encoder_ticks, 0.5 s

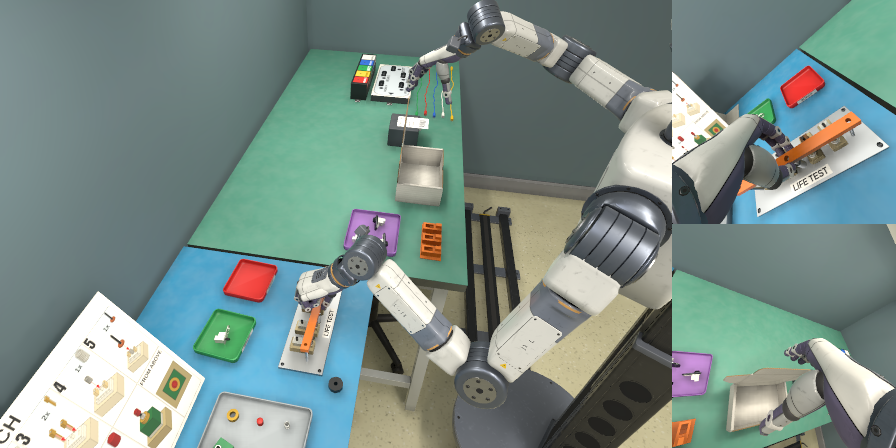R joints 93 35 -68 99 -117 95 -122, 599 -126 373, 0 0 -100, 100 0 0, 96, tips 15 -12 123, 21 106 124, 4 106 125, -13 107 122, -28 104 102. L joints 10 18 12 111 4 -89 20, 517 407 73, 0 0 -100, -87 -50 0, 13, tips 15 -32 124, 24 -60 126, 6 -60 126, -11 -42 56, -22 -42 51. Torso joints 719. Camera 81 846 886, 48 -56 -67, -76 -66 0
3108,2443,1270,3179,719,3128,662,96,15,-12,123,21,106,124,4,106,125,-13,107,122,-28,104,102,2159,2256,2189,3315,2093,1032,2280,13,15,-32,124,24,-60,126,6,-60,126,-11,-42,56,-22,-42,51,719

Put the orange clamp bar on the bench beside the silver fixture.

3109,2444,1271,3180,720,3129,663,96,15,-12,123,21,106,124,4,106,125,-13,107,122,-28,104,102,2108,2239,2197,3408,2090,982,2292,0,16,-48,119,22,-51,123,6,-52,122,-10,-42,56,-21,-41,51,719
